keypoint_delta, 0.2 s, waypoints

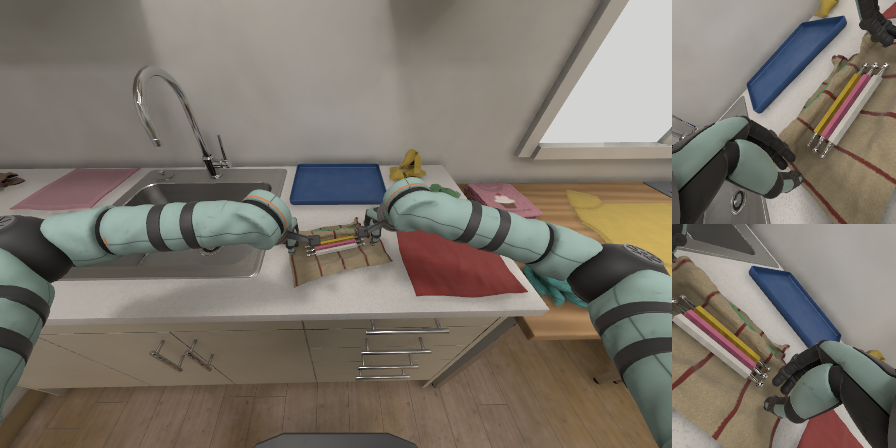R 88 405 384, -3 100 0, -17 0 98, 13, tips 13 26 105, 18 52 105, 3 53 105. L -101 402 350, 3 100 0, 5 0 -100, 11, tips 13 -29 104, 18 -52 105, 4 -53 105. Base. Head 0 35. Camera 1363, 0 68 73, 100 0 0

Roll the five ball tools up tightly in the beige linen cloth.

R506512491505499496506500505t500500500i500500500m500500500 L521513480494499495496499504t500503500i500499500m500500500 B500500500
